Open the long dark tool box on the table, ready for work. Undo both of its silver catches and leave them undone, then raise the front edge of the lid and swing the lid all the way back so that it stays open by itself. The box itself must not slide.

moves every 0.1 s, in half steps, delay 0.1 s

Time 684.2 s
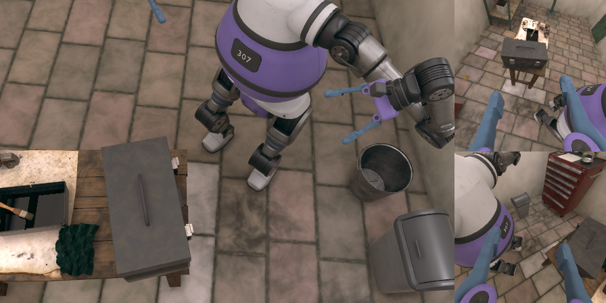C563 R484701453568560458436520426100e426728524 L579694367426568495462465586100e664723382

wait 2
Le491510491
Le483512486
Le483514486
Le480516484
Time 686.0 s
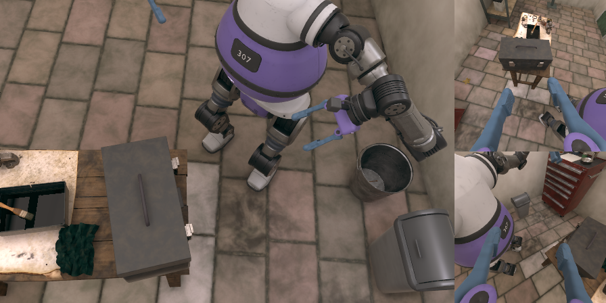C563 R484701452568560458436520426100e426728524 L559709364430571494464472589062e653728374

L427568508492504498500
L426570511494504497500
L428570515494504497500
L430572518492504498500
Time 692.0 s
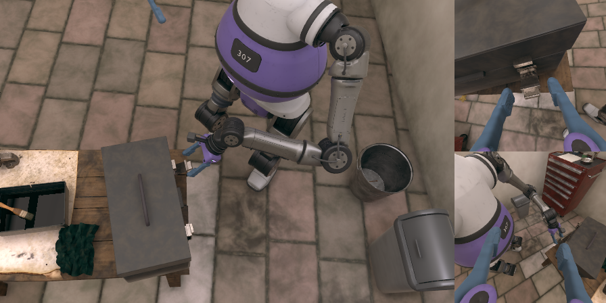C563 R484701453568560458436520426100e426728524 L494800382440579485476500597062e606766378

L526470422501500502500
L524474411499500503500
L523476410499500503500
L521476409
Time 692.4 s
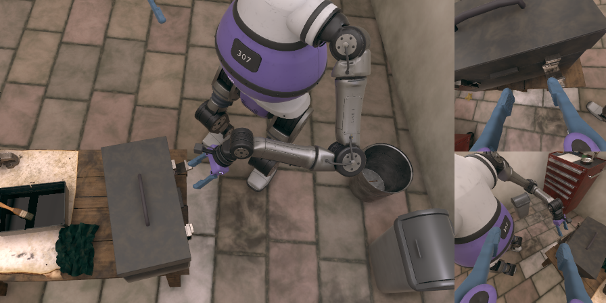C563 R484701453568560458436520426100e426728524 L500793365440578485476500597062e613759372

L518480408499500503500
L517484406
L515488407
L512488409499500503500
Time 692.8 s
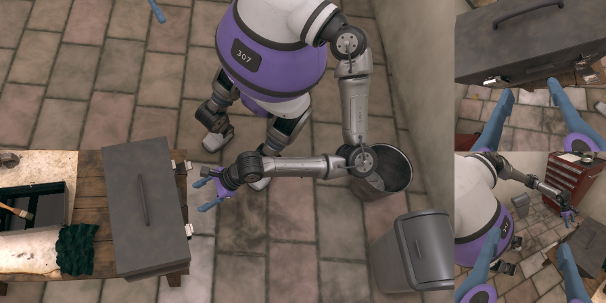C563 R484701453568560458436520426100e426728524 L503790347438577485476500597062e616754369

L508496423
L501500440
L498504467
L496504489
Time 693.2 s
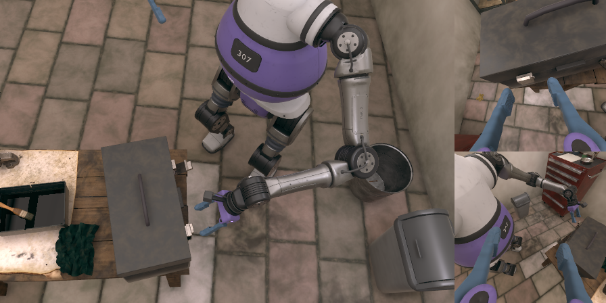C563 R484701453568560458436520426100e426728524 L505789330438577485476500597062e614751367

L496504497
hold
hold
hold
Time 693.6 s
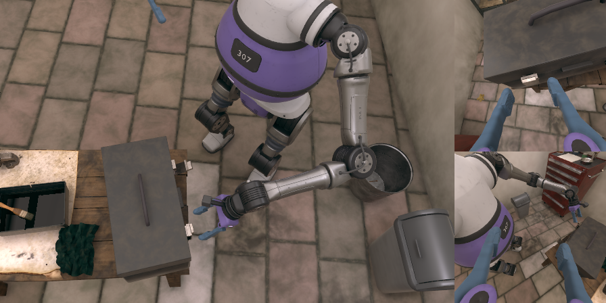C563 R484701453568560458436520426100e426728524 L504789328438577485476500597062e612751367

L484522495
L467544491
L467542493
L478526494
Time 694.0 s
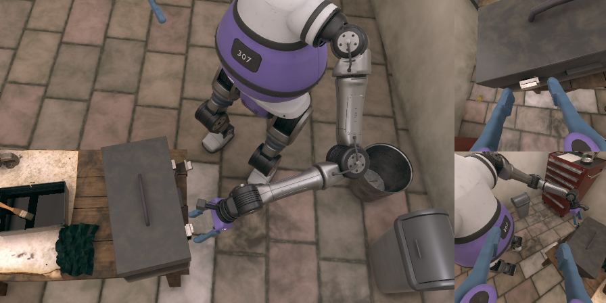C563 R484701453568560458436520426100e426728524 L499795327438577485476500597062e608753368

L489514497
L493508499
hold
hold
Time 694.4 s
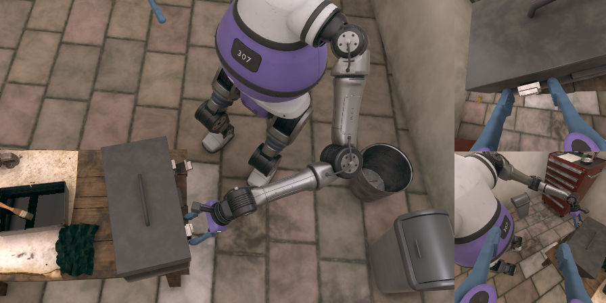C563 R484701453568560458436520426100e426728524 L497798327438577485476500597062e604754368

L500498500499500503471
hold
L500500500500500500500
hold
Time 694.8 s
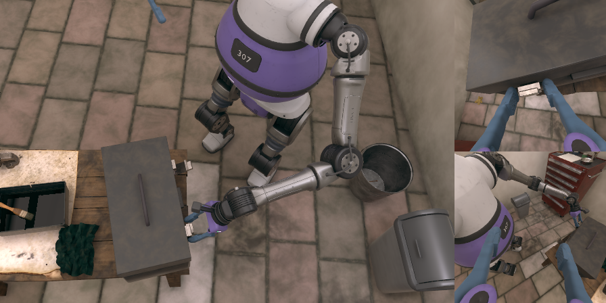C563 R484701453568560458436520426100e426728524 L497798326437576484476500597037e604755369

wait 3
L504502500
L508504502
L515508503
L522514506
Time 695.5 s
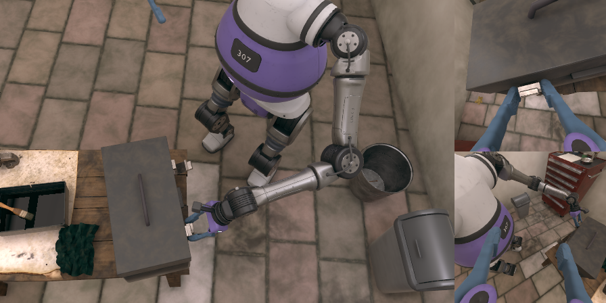C563 R484701453568560458436520426100e426728524 L497798327437576484476500597038e606755369

L526522506
L526528506
L523534505
L518534504
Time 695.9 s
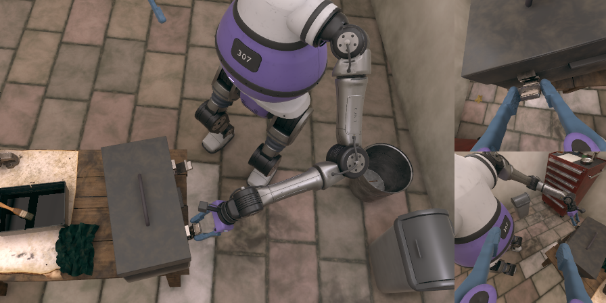C563 R484701453568560458436520426100e426728524 L503802328437576484476500597038e611756370

L511530503
L505524502
L503514501
L500508500502500499524
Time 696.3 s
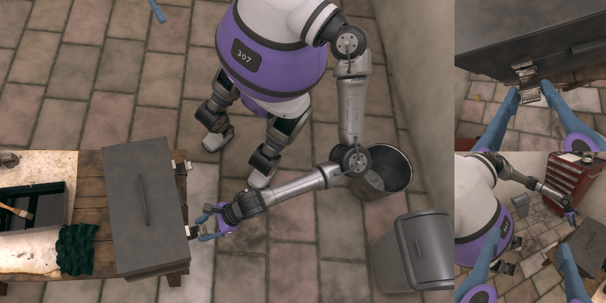C563 R484701453568560458436520426100e426728524 L505807328437576484476500597038e612757371

hold
hold
hold
hold
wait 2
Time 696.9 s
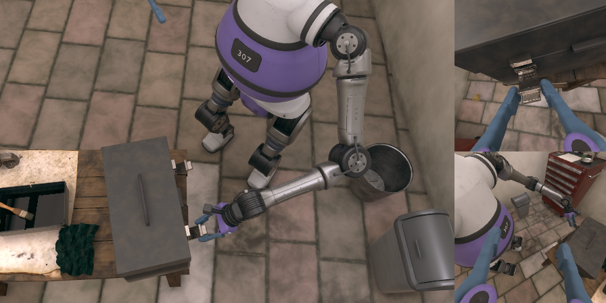C563 R484701453568560458436520426100e426728524 L505808328437576485476500597037e612757371

hold
L502494499
L508470502
L513448507498500501528
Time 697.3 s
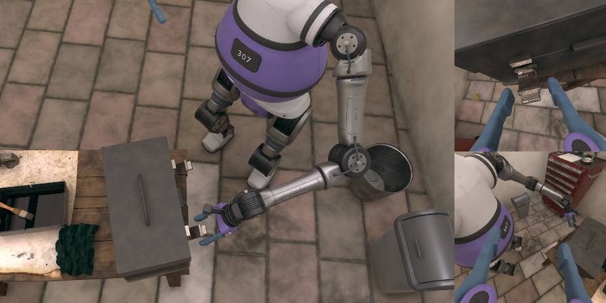C563 R484701453568560458436520426100e426728524 L505808328437576485476499597062e612757371

L510452518496500514500
L501468531494500526500
L494482542492500534500
L489490547491500537500
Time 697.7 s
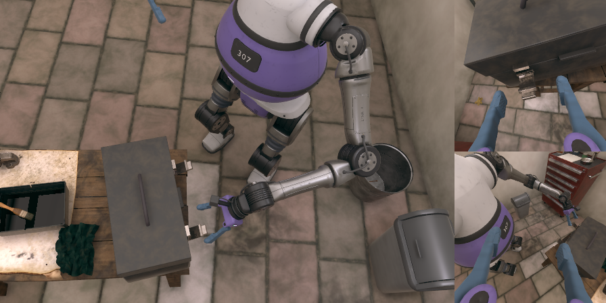C563 R484701453568560458436520426100e426728524 L507798332430569483476500597090e620756371

L486494549491500537500
L483496548491500537500
L480500547491500537500
L478502547491500537500
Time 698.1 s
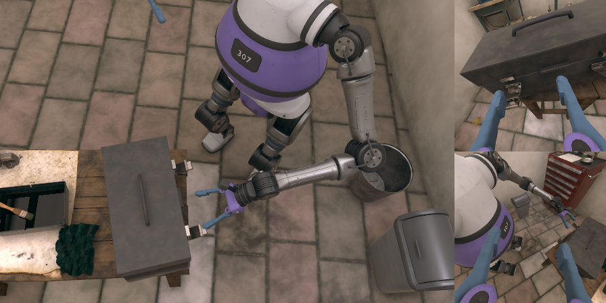C563 R484701453568560458436520426100e426728524 L503796344412543478476500597090e628765382

L476504543491500537500
L474504540491500537500
L473504531492500532500
L477504520495500523500
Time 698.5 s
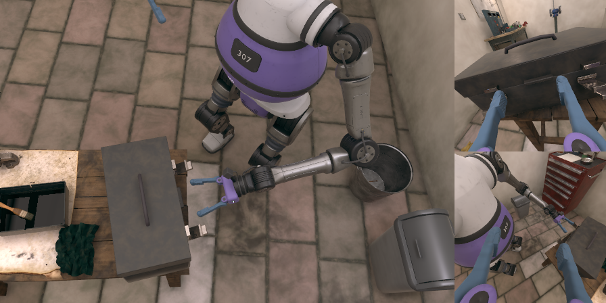C563 R484701453568560458436520426100e426728524 L498797353404516476476500597090e625772389

L484502509496500514500
L492500502498500505500
L497500499
hold
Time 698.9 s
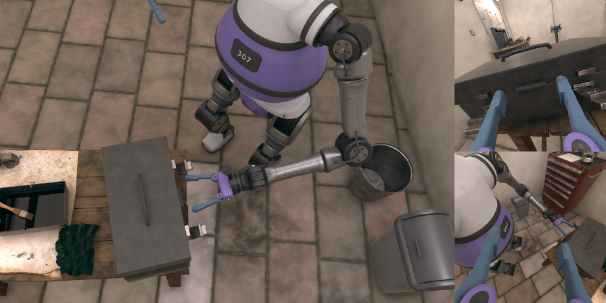C563 R484701453568560458436520426100e426728524 L495797355403507476476500597090e623773389

hold
hold
L484504495
L466508492
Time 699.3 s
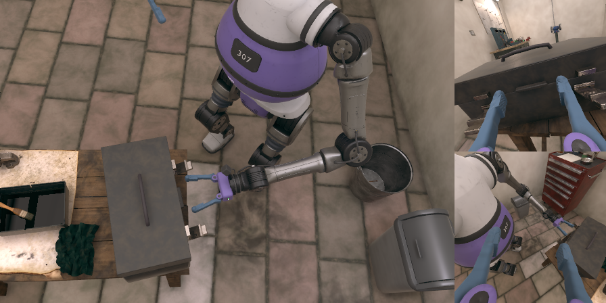C563 R484701453568560458436520426100e426728524 L495798355403507476476500597090e623773389

L466508492
L477504495
L487500498
L495500498
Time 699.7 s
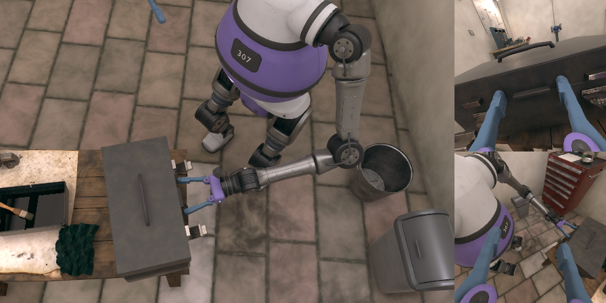C563 R484701453568560458436520426100e426728524 L488799353403507476476500597090e616773387

hold
hold
L500500500500500500475
hold
hold
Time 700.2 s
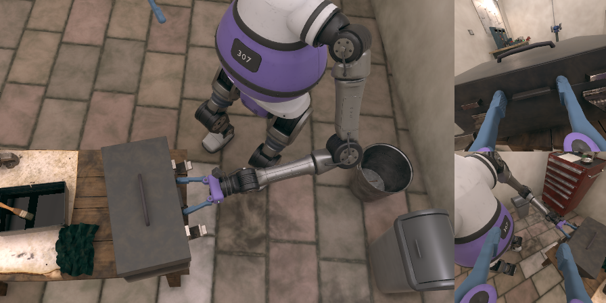C563 R484701453568560458436520426100e426728524 L488799353403507476476500597090e616773387

hold
hold
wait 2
L500494500
L498488501
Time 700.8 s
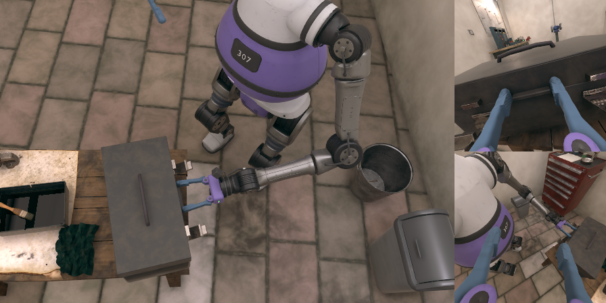C563 R484701452568560458436520426100e426728524 L488799353403508476476500597069e616773387

L497474499
L497464499
L493450499
L487440498
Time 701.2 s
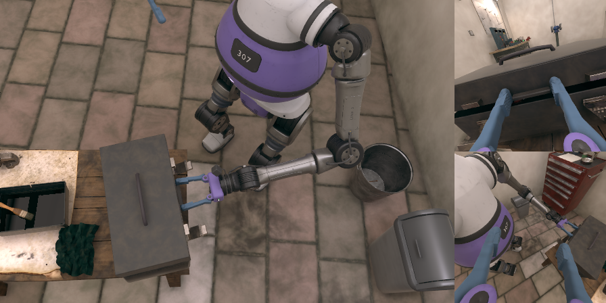C563 R484701453568560458436520426100e426728524 L487793353403508476476500597069e616774387

L479426495
L471418493500500500500e473506501
L461416492501500497500
L453418489502500495500
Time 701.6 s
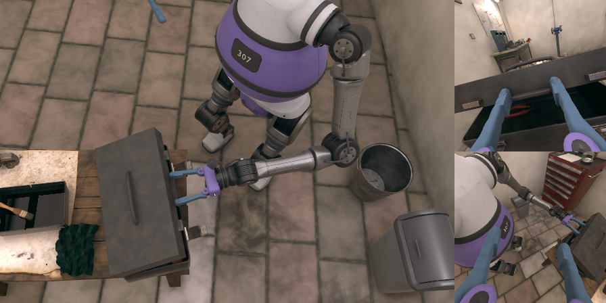C563 R484701453568560458436520426100e426728524 L482777352403509476476500597070e613775389

L445422487502500492500
L439426485502500492500
L431434483501500493500
L427442483502500495500
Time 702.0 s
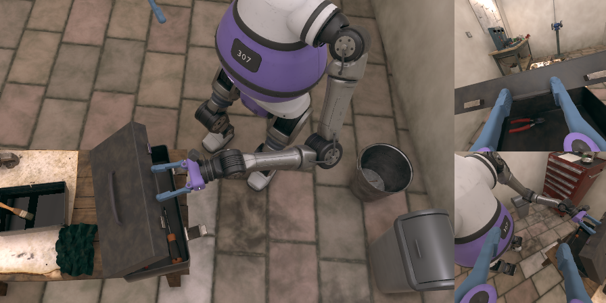C563 R484701453568560458436520426100e426728524 L470760349404516476476500597070e599774386

L423450481502500495500
L418458479502500492500
L413466479502500492500
L411474479501500493500
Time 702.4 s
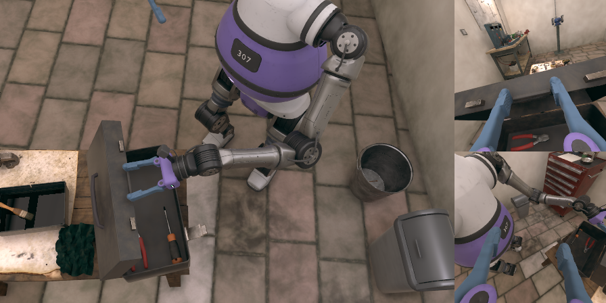C563 R484701453568560458436520426100e426728524 L450748344406523476476500597070e574762381

L408484478502500495500
L411492479502500495500
L419502481501500493500
L430506484502500495500
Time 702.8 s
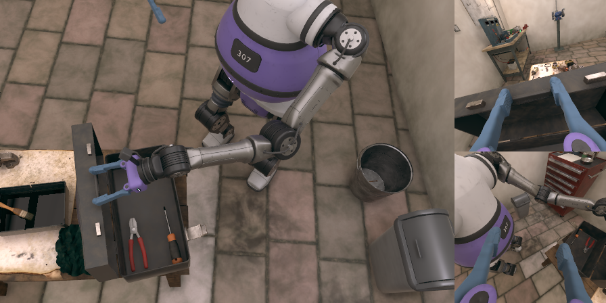C563 R484701452568560458436520426100e426728524 L432746339407528477476500597070e559750381

L445508487500500496500
L458508491501500497500
L477506495
L493502499
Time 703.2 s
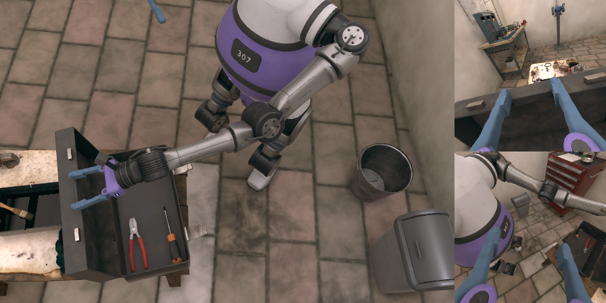C563 R484701452568560458436520426100e426728524 L421748337408531478476500597069e543732387

hold
hold
L500500500500500500520
hold
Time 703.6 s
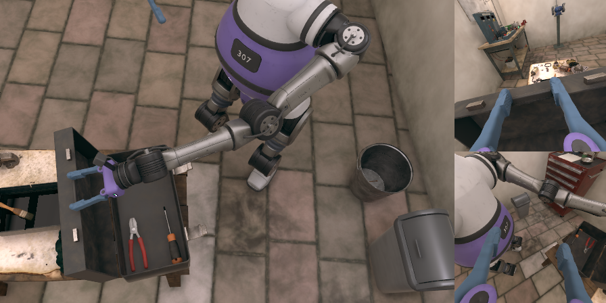C563 R484701452568560458436520426100e426728524 L421748336408531478476500597069e542732387

L501500502
hold
hold
hold
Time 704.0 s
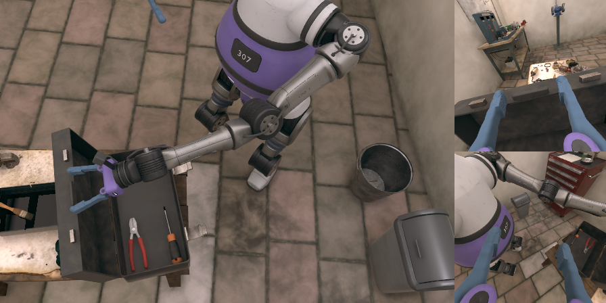C563 R484701453568560458436520426100e426728524 L421748337407531478476500597089e543732387

L504500498499500498500
L521488505501500493500
L541474512503500489510
L564470522505500484500
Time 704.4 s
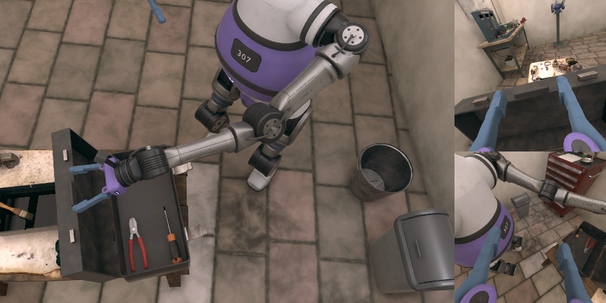C563 R484701453568560458436520426100e426728524 L424746338409534478476500597089e545734385

L581470531506500478500
L587472534505500477500
L590476535505500477500
L591480537507500476500
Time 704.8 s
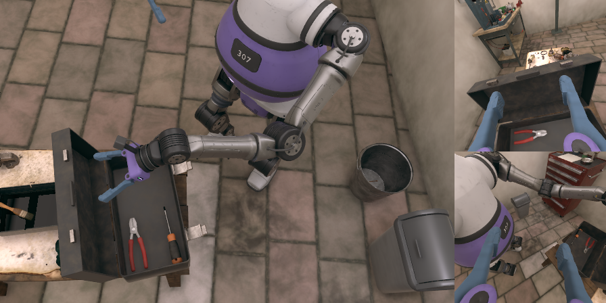C563 R484701453568560458436520426100e426728524 L441739344415548478476501597099e559740376

L592482538507502476500
L590484539507502476500
L589486538507500476500
L580486533506500478500
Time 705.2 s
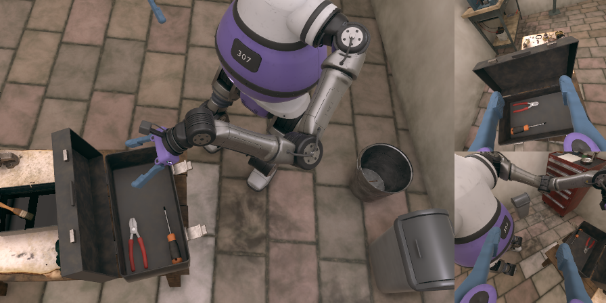C563 R484701453568560458436520426100e426728524 L461735352425563481476500597099e571741369

L565490526506502483500
L536494516503502489500
L512498505
hold
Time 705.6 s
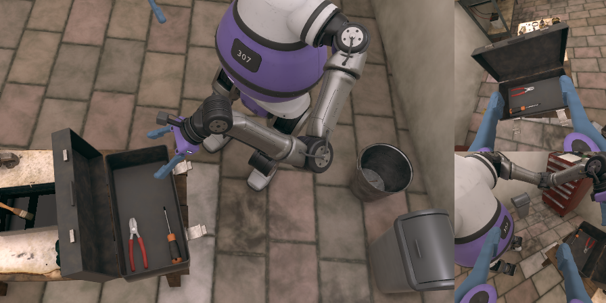C563 R484701453568560458436520426100e426728524 L473733357431570482476501597099e577739366

hold
hold
hold
hold
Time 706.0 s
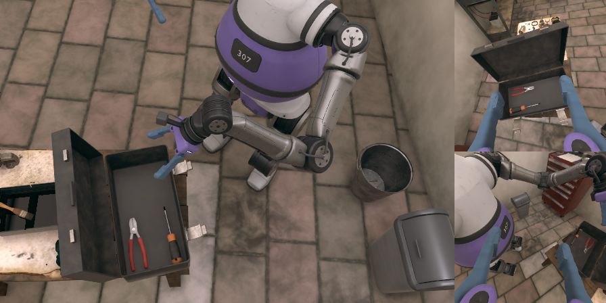C563 R484701453568560458436520426100e426728524 L473733357431571483476500597099e577739366

hold
hold
hold
hold
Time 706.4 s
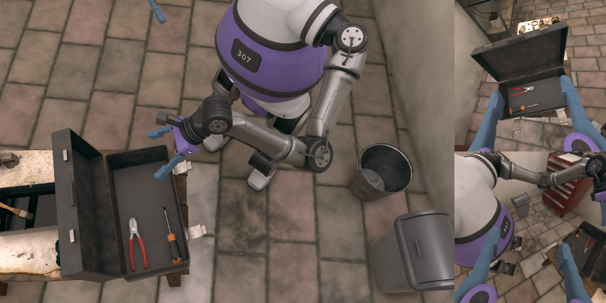C563 R484701453568560458436520426100e426728524 L473733357431571483476500597099e577739366

done
